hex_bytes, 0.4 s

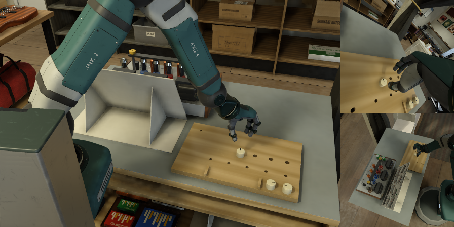R 201 661 792, 6 100 3, 89 -7 45, 36, tips 15 22 124, 24 72 125, 6 73 125. Base. Camera 767, -2 59 81, 100 3 0

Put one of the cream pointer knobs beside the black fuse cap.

7FA7FC8978007F7806A04800800800800800800800800800800800800
